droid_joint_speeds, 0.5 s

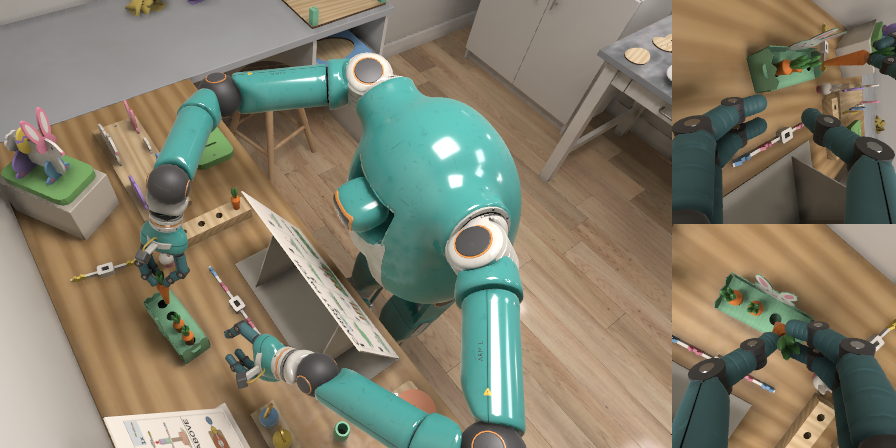R joints 88 38 -60 86 74 -83 104, 567 -30 984, 28 18 -94, 76 -64 10, 5, tips 0 -13 145, 12 9 146, -12 10 147. L joints 71 81 -80 124 -123 15 0, 470 139 932, 48 -66 -58, -4 -67 74, 30, tips 0 24 146, 12 -23 146, -12 -23 146. Torso joints 474. Base. Camera 496 543 1899, -28 -51 -81, -92 38 7

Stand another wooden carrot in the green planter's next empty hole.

[0.06, -0.21, -0.13, -0.27, -0.03, -0.11, -0.07, 0.99, 0.000, 0.000, 0.000, 0.000, 0.000, 0.000, 0.000, 0.000, 0.000, 0.00, 0.00, 0.01, 0.00, -0.01, 0.01, 0.01, 0.76, 0.000, 0.000, 0.000, 0.000, 0.000, 0.000, 0.000, 0.000, 0.000, 0.000, 0.000, 0.000, 0.000]
